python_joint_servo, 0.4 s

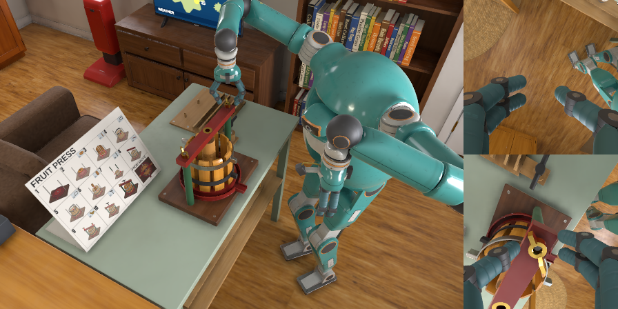R joints 105 76 -74 117 -68 92 84, 385 -210 285, -3 1 -100, -94 34 3, 42, tips 0 -32 145, 12 27 146, -12 28 146. L joints 94 98 -54 112 -65 107 -76, 356 359 368, 1 0 -100, -47 -88 0, 32, tips 0 25 146, 12 -24 146, -12 -24 147. Torso joints 475. Base. Camera 782 816 1129, -26 -65 -71, -93 37 0
right.servo_j([1.831, 1.330, -1.287, 2.040, -1.194, 1.606, 1.467])
right.gripper.move(0.042)
right.move_thumb(0.000, -0.032, 0.145)
right.move_index(0.012, 0.027, 0.146)
right.move_middle(-0.012, 0.028, 0.146)
left.servo_j([1.642, 1.704, -0.934, 1.954, -1.128, 1.874, -1.319])
left.gripper.move(0.032)
left.move_thumb(0.000, 0.025, 0.146)
left.move_index(0.012, -0.024, 0.146)
left.move_middle(-0.012, -0.024, 0.147)
torso.move(0.475)
base.move(0.000, 0.000, 0.000)

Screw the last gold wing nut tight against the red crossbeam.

right.servo_j([1.835, 1.368, -1.275, 2.101, -1.194, 1.601, 1.495])
right.gripper.move(0.050)
right.move_thumb(0.000, -0.034, 0.145)
right.move_index(0.012, 0.033, 0.146)
right.move_middle(-0.012, 0.033, 0.146)
left.move_index(0.012, -0.024, 0.147)
